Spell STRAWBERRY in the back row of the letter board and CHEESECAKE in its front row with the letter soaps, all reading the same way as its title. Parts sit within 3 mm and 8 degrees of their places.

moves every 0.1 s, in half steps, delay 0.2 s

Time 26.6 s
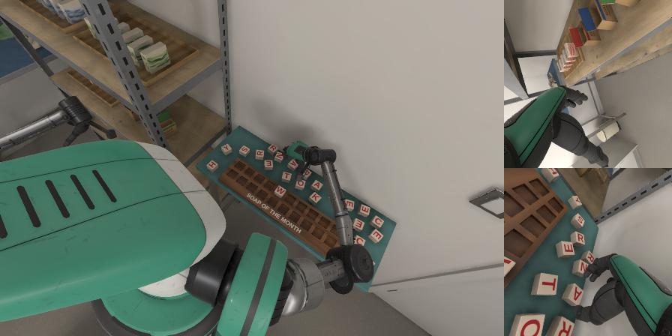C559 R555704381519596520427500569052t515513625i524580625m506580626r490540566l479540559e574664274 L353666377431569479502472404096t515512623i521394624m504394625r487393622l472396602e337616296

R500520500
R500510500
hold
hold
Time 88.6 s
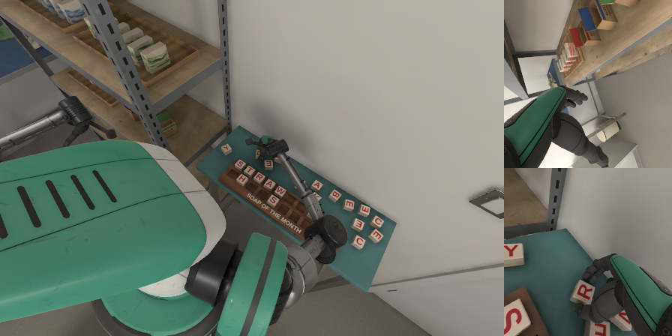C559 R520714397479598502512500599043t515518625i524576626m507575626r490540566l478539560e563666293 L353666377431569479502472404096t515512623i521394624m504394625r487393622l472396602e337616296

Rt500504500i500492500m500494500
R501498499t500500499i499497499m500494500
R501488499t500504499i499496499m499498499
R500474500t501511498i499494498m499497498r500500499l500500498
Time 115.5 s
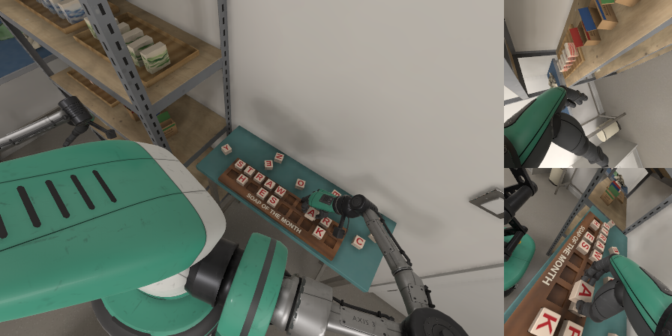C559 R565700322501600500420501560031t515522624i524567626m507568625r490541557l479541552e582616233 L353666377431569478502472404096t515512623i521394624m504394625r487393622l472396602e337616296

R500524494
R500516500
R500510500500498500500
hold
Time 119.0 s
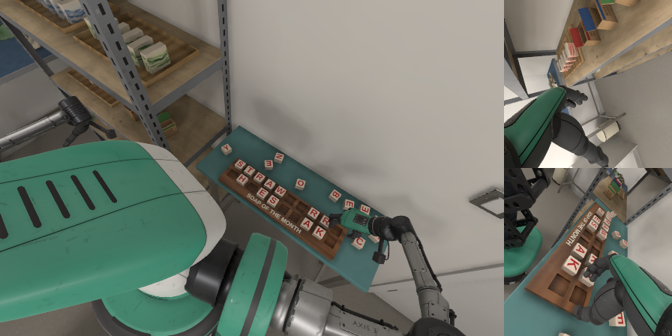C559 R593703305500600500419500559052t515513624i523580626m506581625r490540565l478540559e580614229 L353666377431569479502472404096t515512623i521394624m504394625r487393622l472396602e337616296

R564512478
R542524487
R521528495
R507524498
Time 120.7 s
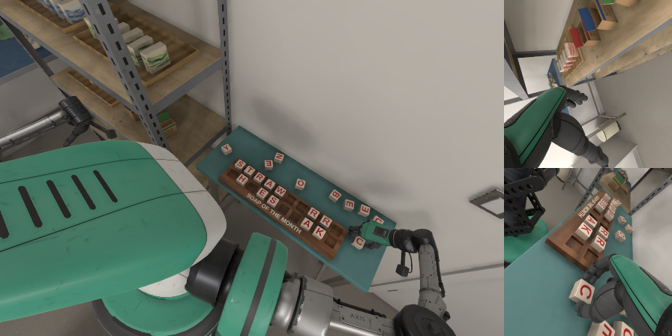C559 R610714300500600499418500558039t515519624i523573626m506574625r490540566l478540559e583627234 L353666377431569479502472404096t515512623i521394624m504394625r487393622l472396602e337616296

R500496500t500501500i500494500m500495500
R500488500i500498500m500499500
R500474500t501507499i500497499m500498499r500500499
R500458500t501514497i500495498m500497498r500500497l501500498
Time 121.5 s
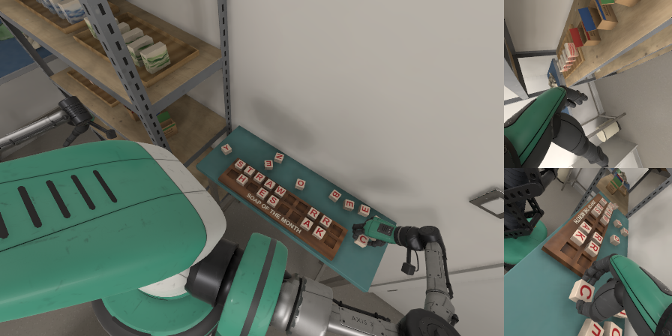C559 R610705300500600500418500558031t515522624i524568626m507569625r490540563l479540557e583623233 L353666377431569479502472404096t515512623i521394624m504394625r487393622l472396602e337616296

R416488534r500500497l500500498e491464492
R401496538e493472493
R395496541501502501500t502515497m499493498r500501497l500501498
R394500540
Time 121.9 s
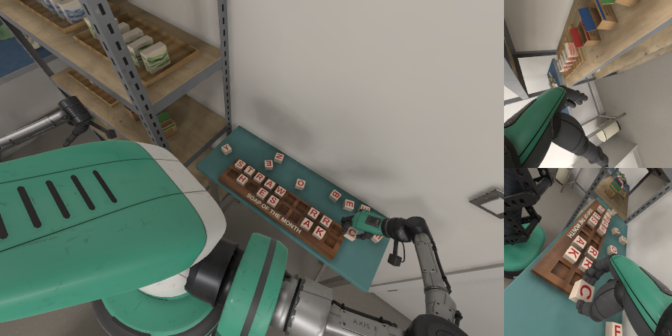C559 R599701304500600499418501558031t515522624i524568626m507569625r490540561l479540555e581615231 L353666377431569479502472404096t515512623i521394624m504394625r487393622l472396602e337616296

R394500540
R395500541r500501498l500501498
R395498541501502501500
R401498538
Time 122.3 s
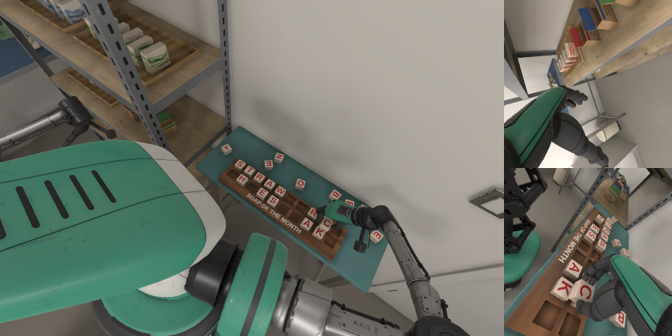C559 R575701313501600499419501559031t515522625i524568626m506569625r490541558l478541553e580613230 L353666377431569479502472404096t515512623i521394624m504394625r487393622l472396602e337616296

R413500534r499501499l500500499
R436512525500500503500
R457524517
R479528508
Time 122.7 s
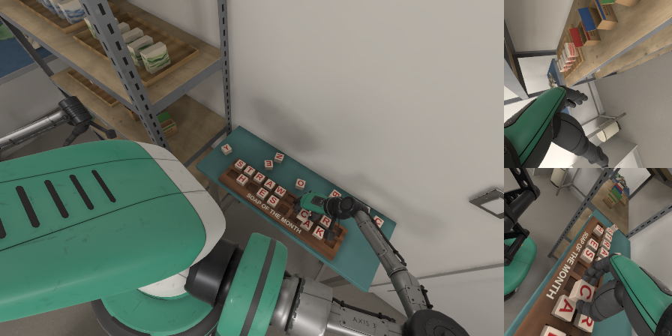C559 R556701321501600500419501559031t515522625i524568626m506569625r490542556l478542551e582617233 L353666377431569479502472404096t515512623i521394624m504394625r487393622l472396602e337616296

R493524502
R500516500
R500508500
hold
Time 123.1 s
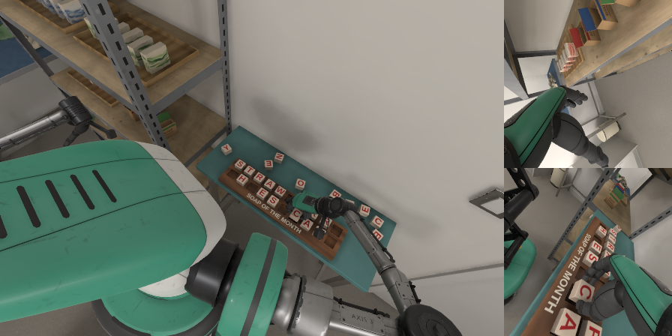C559 R552706322500600499419500559031t515522625i524568626m506569625r490542556l478542551e583624235 L353666377431569479502472404096t515512623i521394624m504394625r487393622l472396602e337616296

hold
R501506499504502498500
R501510499507502496500
R501512499
R500514500
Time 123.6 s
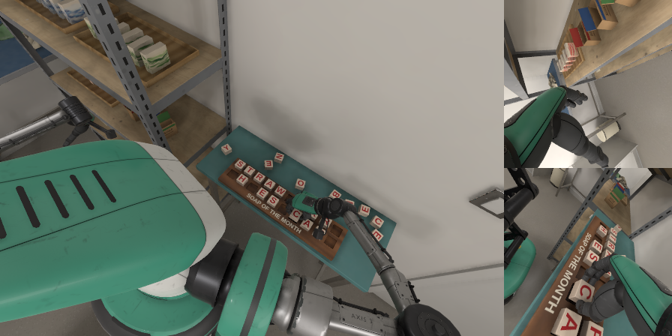C559 R552707322500600500420500560031t515522625i524568626m506569625r490542556l478542551e583624235 L353666377431569478502472404096t515512623i521394624m504394625r487393622l472396602e337616296

R500516500
R500514500
hold
hold
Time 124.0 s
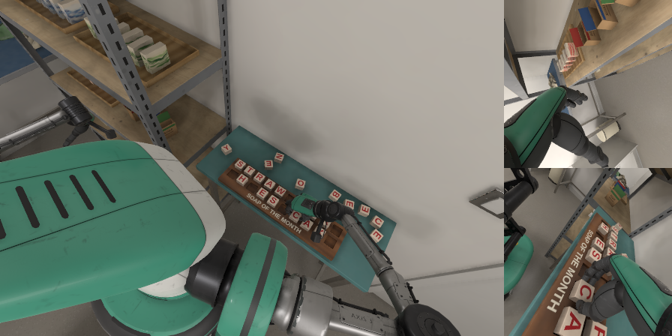C559 R552710322502600503420500560031t515522625i524568626m506569625r490542556l478542551e583625235 L353666377431569479502472404096t515512623i521394624m504394625r487393622l472396602e337616296

hold
R500502500t501508499i499495499m500496499
R500504500t500501500i500499500m500499500
Rt500499500i500501500m500501500
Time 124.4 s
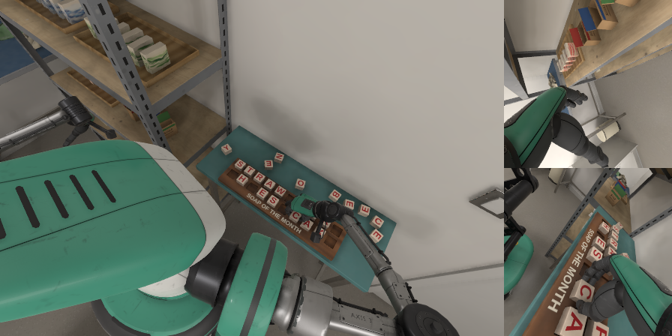C559 R552711322502600503420500560031t515522625i524568626m506569625r490542556l478542551e583626235 L353666377431569479502472404096t515512623i521394624m504394625r487393622l472396602e337616296

R501502499t500499500i500502500m500502500
R501494499t500498500i500503500m500503500
R500486500t500497500i500503500m500503500
R500474500t500491500i500509500m500508500r500500503l501498502
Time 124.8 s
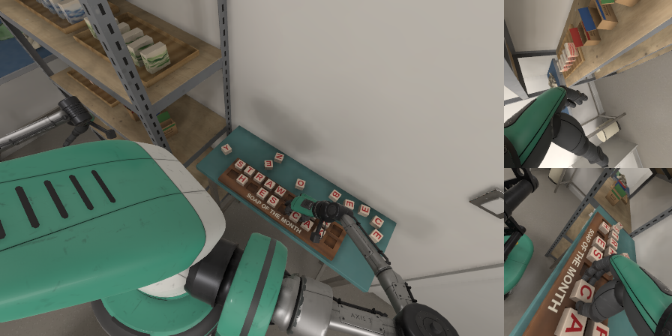C559 R552711322502600503420500560034t515521625i524570626m506570626r490542556l478542551e583626235 L353666377431569479502472404096t515512623i521394624m504394625r487393622l472396602e337616296

R501466501t500491500i500509500m500508500r500499503l500499502
R514466508500502500500t500494500r500498507l501498506
R533472520t500499500
R559482534501504499500l501499503
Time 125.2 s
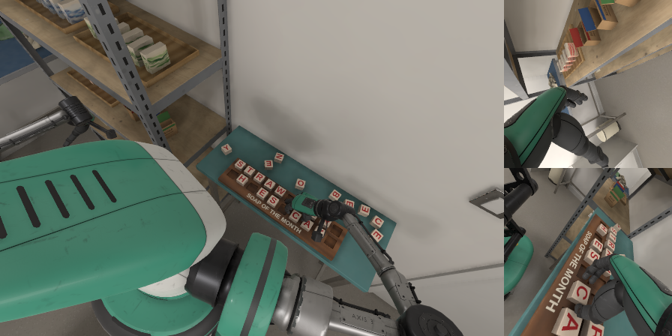C559 R552707322502600502420500560049t515514625i524578626m506578626r490542558l478541552e583622234 L353666377431569479502472404096t515512623i521394624m504394625r487393622l472396602e337616296

R579492544501506499500r500500502l500500502
R592498551501508499500r500500502l500500502
R598500554501506499500
R599500555503506497500r500500502
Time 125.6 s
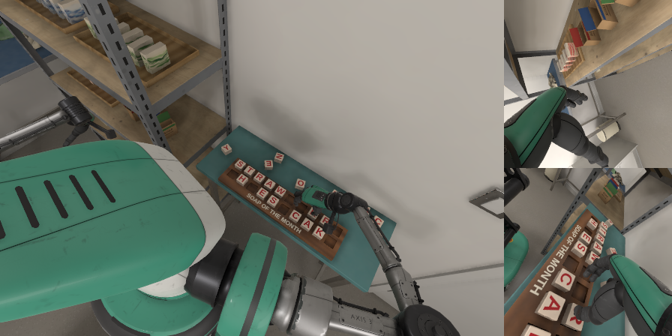C559 R561703327503600503421500562053t515513625i524580626m506580626r490540563l479539557e584627236 L353666377431569479502472404096t515512623i521394624m504394625r487393622l472396602e337616296

R599500555503508497500l501500501
R592500551503508497500
R582500544501506499500
R560512532501504499500
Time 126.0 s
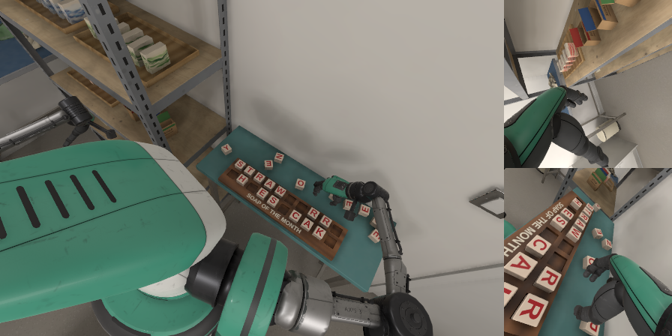C559 R583703339503600504425500566052t515513625i524580626m506580626r490540566l478539559e584643244 L353666377431569479502472404096t515512623i521394624m504394625r487393622l472396602e337616296

R540524521
R520528511
R507524504
R500516500
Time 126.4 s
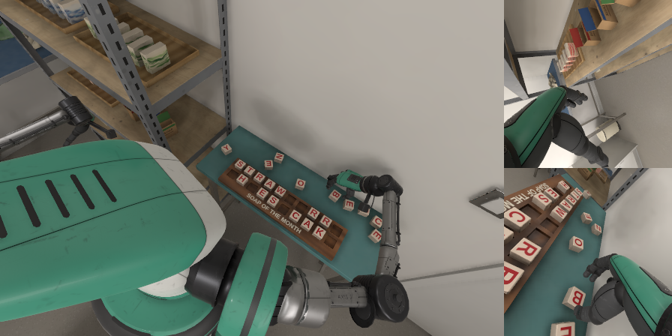C559 R596705347503600505427499568052t515513625i524580626m506580626r490540566l479539559e582652254 L353666377431569479502472404096t515512623i521394624m504394625r487393622l472396602e337616296

R500510500
R500504500
hold
hold
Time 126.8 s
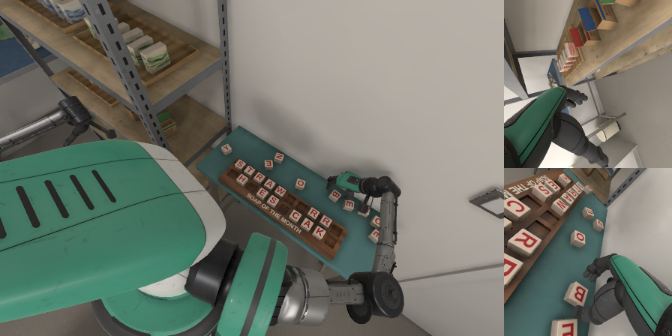C559 R597709347504600505427500568052t515513625i524580626m506580626r490540566l479539559e582653255 L353666377431569479502472404096t515512623i521394624m504394625r487393622l472396602e337616296

R499516499t500503500i500497500m500497500
R500530497t500505500i500494500m500494500
R499528499
R500512500t500505500i500494500m500494500
